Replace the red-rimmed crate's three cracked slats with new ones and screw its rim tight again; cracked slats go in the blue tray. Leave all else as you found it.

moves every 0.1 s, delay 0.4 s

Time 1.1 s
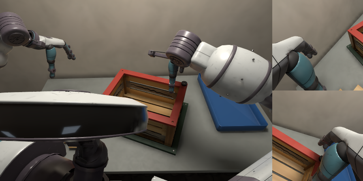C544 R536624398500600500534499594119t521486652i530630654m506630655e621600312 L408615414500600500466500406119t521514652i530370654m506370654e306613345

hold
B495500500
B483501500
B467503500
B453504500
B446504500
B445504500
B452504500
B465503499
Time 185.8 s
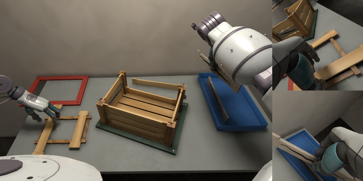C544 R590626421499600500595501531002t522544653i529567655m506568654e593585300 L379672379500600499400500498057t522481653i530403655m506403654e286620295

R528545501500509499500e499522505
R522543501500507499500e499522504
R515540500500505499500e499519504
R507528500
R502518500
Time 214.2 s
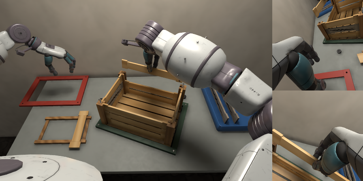C544 R510625422499600501531499595002t522545653i530568654m505567654e583588312 L395638433500600500406500465060t521482653i529402655m505402655e306596336

R500513500499499496500
R500512499499499497500
R500509499499500498500
R500506501e499498502
R500503502500501500500
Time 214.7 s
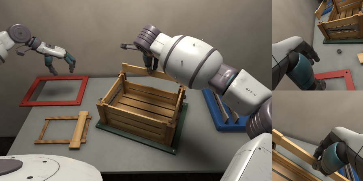C544 R510630422503600500529499596002t522545653i530568654m505567654e582589313 L395638433500600500406500465060t521482653i529402655m505402655e306596336

R501501502500502500500
R500501502500502500500
R498503501
R496505499500500501500
R497505498500499501500
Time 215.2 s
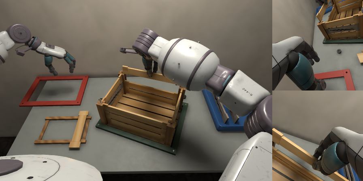C544 R511633422506600499530499595002t522545653i530568654m505567654e581589314 L395638433500600500406500465060t521482653i529402655m505402655e306596336

R500504499
R500502500501499501500
R501501502501498501500
R501500503500498501500
R502501503500498501500
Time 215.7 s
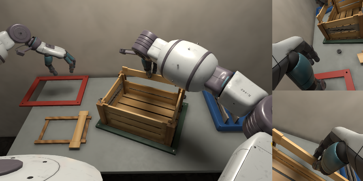C544 R510635422505600499531500595002t522545653i530568654m505567654e581590315 L395638433500600500406500465060t521482653i529402655m505402655e306596336

R501501501
R501502499500500501500
R501503498500501501500
R501504498501502501500
Rt499517494
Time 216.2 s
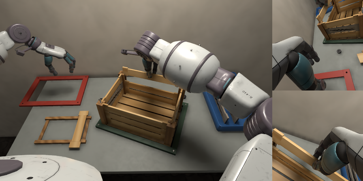C544 R510636423503600500528499596002t522545653i530568654m505567654e582592314 L395637433500600500406500465060t521482653i529402655m505402655e306596336

hold
hold
R500505500
R500511500
R499518499
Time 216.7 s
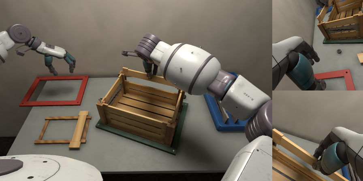C544 R511637422502600500529499596002t522545653i530568654m505567654e583593313 L395638433500600500406500465060t521482653i529402655m505402655e306596336

R499520499501500499500e501505500
R499516499e502505499
R500509499e502505499
R500505500e501504500
R500502500
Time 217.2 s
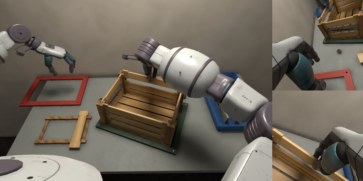C544 R510642422502600500530499596002t521545653i530568654m505567654e583595313 L395638433500600500406500465060t521482653i529402655m505402655e306596336

hold
hold
R500500500t500513496i499493498m501494498
R500501500t500504499i500498499m500498499
Rt500499500i501500500m500500499
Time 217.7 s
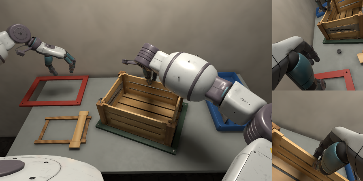C544 R510646422503600501529498596002t521545653i530568654m505567654e584597314 L395638433500600500406500465060t521482653i529402655m505402655e306597336

R500499500i500501500m500500499
R500494500i500501500m500501500
R500486500t500500499m500501500
R499477500500499500500t500498500i500503500m500503500e498486499
R497471499500497500500t500493500i500507500m500509500
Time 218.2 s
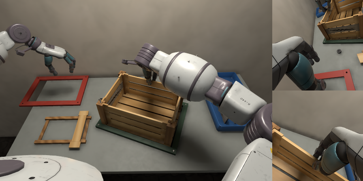C544 R510646422503600501529498596005t522543654i531569654m505568654e584597313 L395638433500600500406500465060t521482653i529402655m505402655e306596336

R492474497500492500500t500490500i500510500m500512500
R486483495500487501500t500489500i500512500m500513500
R478490494499480501500i499509500m500509500
R472495492499474501500t500497500e501504500
R468498491500471501500t500499500e500505501
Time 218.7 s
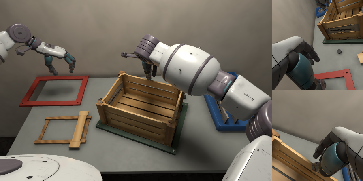C544 R509636421503600501526498596015t521539653i530575654m506574654e583592313 L395637433500600500406500465060t521482653i529402655m505402655e306596336

R468498490500471501500i500501500
R470498491500473501500
R474499492499476501500
R478500494499480501500
R481500494499482501500
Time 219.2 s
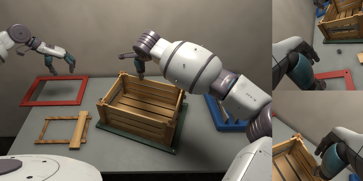C544 R498632418502600501490499600034t521530653i530585654m505585654e584593313 L395638433500600500406500465060t521482653i529402655m505402655e306596336

R478499493499479501500e493507507
R473498492500475501500e489510511
R469498491499472501500e485513514
R468500491499472501500e479513518
R469498492499473501500e478511517
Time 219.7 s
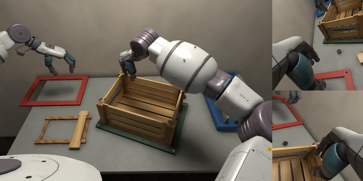C544 R484632414501600501448500585035t521530653i530586654m505585654e581597316 L395638433500600500406500465060t521482653i529402655m505402655e306595336

R472502492499475501500e476512518
R479510493499480501500e481514514
R486518496500487500500e489514508
R494520498500494500500
R498517499
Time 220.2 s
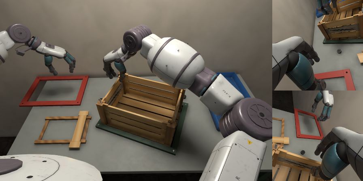C544 R468631410500600500414500550035t521530653i530586654m505585654e573603323 L395637433500600500406500465060t521482653i529402655m505402655e306596336

R500509500
hold
hold
hold
R500505500t500502500i500499500m500499500
